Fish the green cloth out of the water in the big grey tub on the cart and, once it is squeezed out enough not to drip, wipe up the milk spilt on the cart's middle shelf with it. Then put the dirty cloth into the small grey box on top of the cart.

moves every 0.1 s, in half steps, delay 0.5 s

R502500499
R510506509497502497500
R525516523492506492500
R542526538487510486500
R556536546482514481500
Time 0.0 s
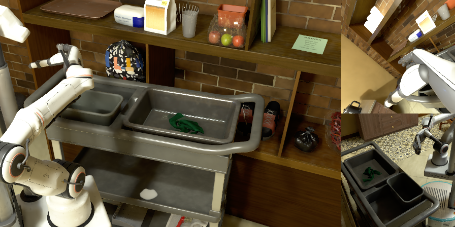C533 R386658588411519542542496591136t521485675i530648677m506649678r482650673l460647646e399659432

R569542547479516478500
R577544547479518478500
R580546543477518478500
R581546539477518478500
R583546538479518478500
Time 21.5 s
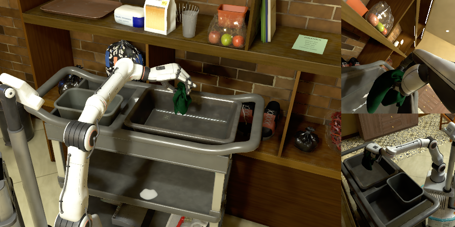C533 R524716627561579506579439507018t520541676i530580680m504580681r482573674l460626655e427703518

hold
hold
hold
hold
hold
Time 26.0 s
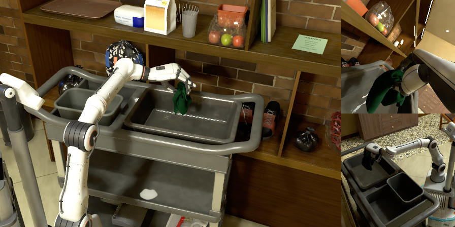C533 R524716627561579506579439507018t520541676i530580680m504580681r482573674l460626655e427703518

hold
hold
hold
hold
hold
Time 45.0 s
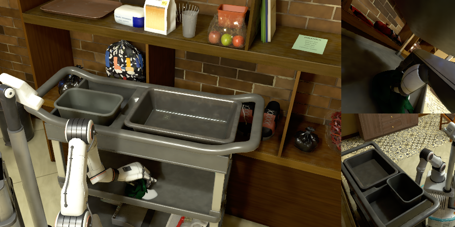C533 R478852614546587520579450536021t524533678i530576679m505575679r482570673l460624656e421718544

R543502470
R532502471
R520502472500500500500
R502502476
R487500480
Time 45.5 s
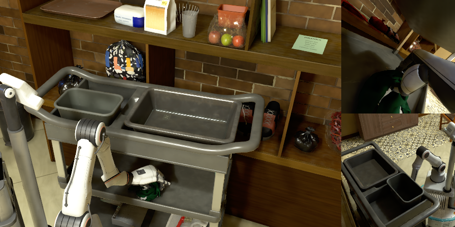C533 R495852608545587520579450536021t524533678i531576679m505575679r482570673l460624656e432717541

R471500486
R459502491
R447502499
R437502504
R431502511
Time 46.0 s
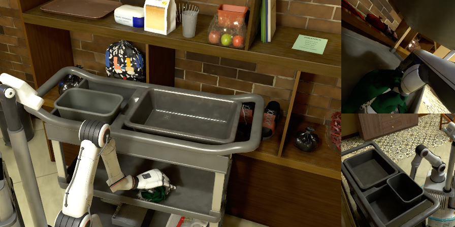C533 R499852602545587521579450535020t524534678i531576679m505575679r482570673l460624656e434716539

R427502518
R430502523
R434502524
R442502526
R451502529
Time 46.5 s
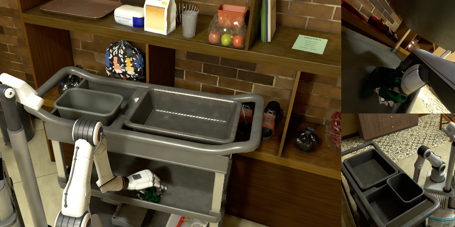C533 R486852602546586521579450535020t524534678i531576679m505575679r482570673l460624656e428716540

R464502528
R478500527
R498500524
R518502519
R541502509
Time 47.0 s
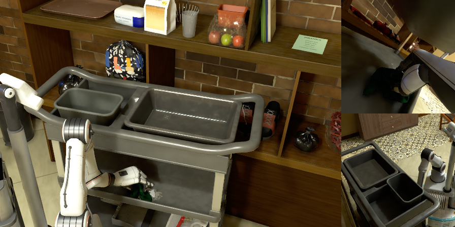C533 R469853609546586520579450535020t524534677i531576679m505575679r482570673l460624656e416717543

R562500501
R579500491
R586500481
R588500471
R585500466
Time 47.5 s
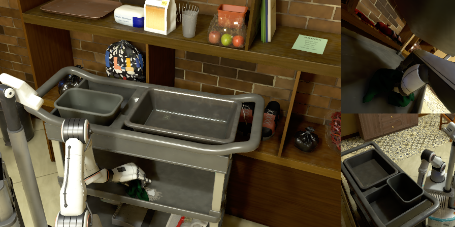C533 R470853615545587520579450536020t524534678i530576679m505575679r482570673l460624656e417718544

R572500463
R558500461
R532500465
R508500469
R481500479
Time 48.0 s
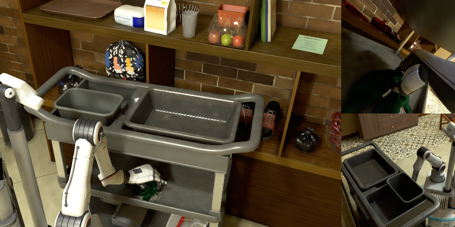C533 R492852610545587520579451536020t524534678i531576679m505575679r482570673l460624656e430717542

R456500487
R435500498
R419502508
R411502518
R407502526
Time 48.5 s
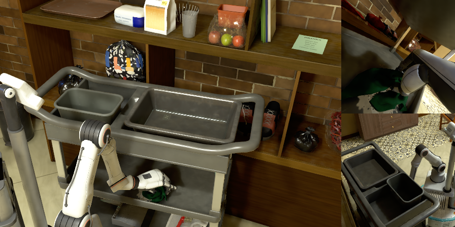C533 R499852602545587521579450535020t524534678i531576679m505575679r482570673l460624656e434716539

R411502533
R423502536
R441502536
R462502534
R491500529
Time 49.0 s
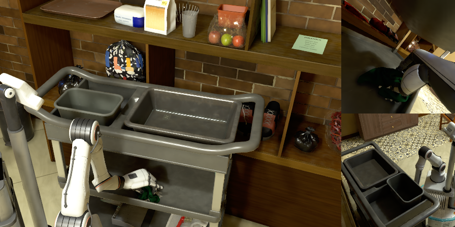C533 R478852605546586520579449535020t524534677i530576679m505575679r482570673l460624656e422716542

R517500523
R545502511
R564500502
R581500490
R594500479
